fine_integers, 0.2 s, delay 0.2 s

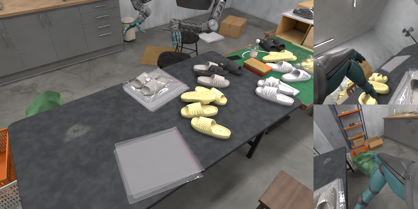R 634 -329 310, 63 31 -71, 36 -93 -8, 96, tips 15 -36 106, 21 130 107, 4 130 108, -13 131 104. L 718 45 334, 63 32 -71, -64 -32 -70, 96, tips 15 12 123, 21 -106 124, 4 -106 125, -13 -107 122. Base. Camera 2110 435 1053, -69 -26 -68, -36 93 1
63402,-32865,31024,-26819,-4566,-10738,9600,1511,-3647,10580,2112,13014,10743,378,13037,10832,-1271,13077,10433,71819,4528,33410,-20634,12790,-5194,9600,1507,1198,12309,2110,-10568,12423,397,-10621,12529,-1254,-10692,12154,0,0,0

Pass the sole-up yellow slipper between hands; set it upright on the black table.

63353,-32880,30990,-26826,-4558,-10750,9600,1531,-3654,10569,2105,13016,10739,385,12949,10912,-1263,13011,10473,71753,4482,33374,-20631,12798,-5202,9600,1502,1195,12310,2112,-10563,12425,394,-10616,12531,-1258,-10692,12153,-6607,4644,2139
